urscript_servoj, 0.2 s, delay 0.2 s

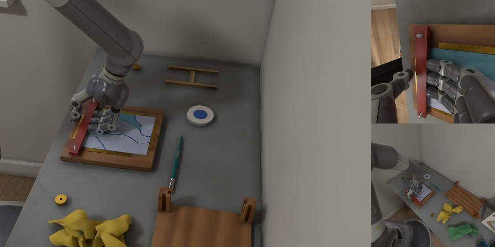R joints -5 20 -15 121 -6 71 -6, 422 -22 35, -29 16 -94, 79 -51 -34, 27, tips 0 -55 180, 30 -4 168, 0 -4 168, -30 -4 166. Torso joints 630. Base. Camera 212 -916 905, 35 63 -69, 90 -44 6
servoj([-0.0803, 0.3409, -0.2625, 2.1040, -0.1128, 1.2307, -0.0984])
rq_move(210)
set_thumb([0.000, -0.055, 0.180])
set_index([0.030, -0.004, 0.168])
set_middle([0.000, -0.004, 0.168])
set_ring([-0.030, -0.004, 0.166])
set_torso([0.630])
set_base([0.000, 0.000, 0.0000])

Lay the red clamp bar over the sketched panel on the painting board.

servoj([-0.0809, 0.3413, -0.2624, 2.1050, -0.1133, 1.2301, -0.0973])
rq_move(183)
set_thumb([0.000, -0.071, 0.177])
set_index([0.030, -0.005, 0.166])
set_middle([0.000, -0.004, 0.166])
set_ring([-0.030, -0.004, 0.167])
set_base([0.000, 0.000, 0.0003])
